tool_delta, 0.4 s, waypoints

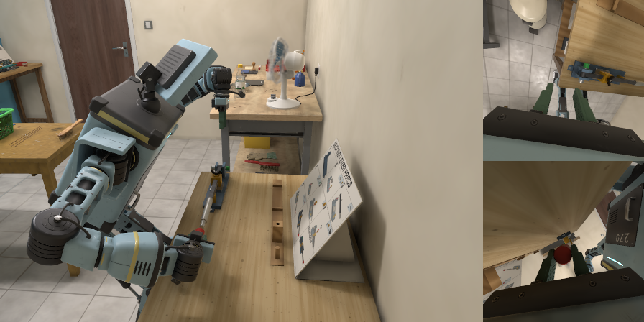R -141 678 882, 1 34 94, -96 -25 10, 29. L -88 522 1464, -2 98 -19, -9 -19 -98, 39. Base. Camera 732, 0 43 90, 100 1 0

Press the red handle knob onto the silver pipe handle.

R497500509500500500491 L500500500500500501500 B499500500
